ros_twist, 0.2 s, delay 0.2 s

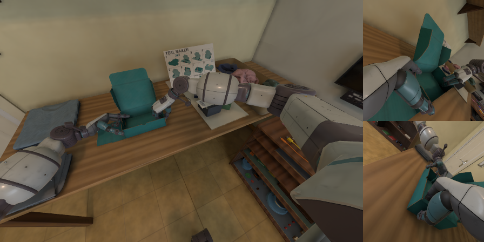R 726 -132 40, 18 6 -98, 7 100 7, 7, tips 22 35 154, 26 60 150, 8 63 84. L 745 82 63, -37 -87 -34, -92 38 5, 73, tips 22 2 154, 23 -128 153, 8 -53 93. Base. Camera 216 -32 591, 60 -27 -76, -42 -91 0

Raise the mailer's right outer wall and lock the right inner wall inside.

right_twist: {linear: {x: -0.001, y: -0.005, z: 0.006}, angular: {x: 0.51, y: -0.07, z: 0.08}}
right_gripper: {position: 0.000}
right_thumb: {thumb_x: 0.005, thumb_y: 0.006, thumb_z: -0.008}
right_index: {index_x: 0.000, index_y: 0.000, index_z: 0.000}
right_middle: {middle_x: 0.000, middle_y: 0.000, middle_z: 0.000}
left_twist: {linear: {x: 0.000, y: 0.000, z: 0.000}, angular: {x: 0.00, y: 0.00, z: 0.00}}
left_gripper: {position: 0.071}
left_thumb: {thumb_x: -0.002, thumb_y: 0.005, thumb_z: -0.001}
left_index: {index_x: 0.000, index_y: 0.000, index_z: 0.000}
left_middle: {middle_x: 0.000, middle_y: 0.000, middle_z: 0.000}
cmd_vel: {linear: {x: 0.000, y: 0.000}, angular: {z: 0.00}}
